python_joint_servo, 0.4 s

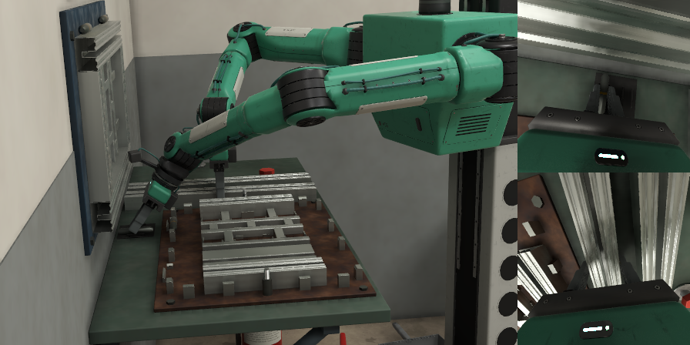R joints 97 63 -119 119 81 -68 78, 476 -322 25, 1 1 -100, -35 -94 -1, 56. L joints 87 -11 -118 57 -114 46 -111, 737 -184 15, 56 -19 -81, -32 -95 0, 15. Torso joints 609. Base. Camera 1105 1434 563, -37 -89 -26, -92 40 -4
right.servo_j([1.690, 1.099, -2.080, 2.078, 1.411, -1.183, 1.357])
right.gripper.move(0.056)
left.servo_j([1.524, -0.187, -2.055, 0.996, -1.987, 0.798, -1.937])
left.gripper.move(0.015)
torso.move(0.609)
base.move(0.000, 0.000, 0.000)

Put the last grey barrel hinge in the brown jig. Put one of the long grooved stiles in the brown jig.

right.servo_j([1.689, 1.098, -2.080, 2.079, 1.410, -1.183, 1.359])
right.gripper.move(0.046)
left.servo_j([1.550, -0.170, -2.053, 1.048, -1.995, 0.819, -1.900])
left.gripper.move(0.008)
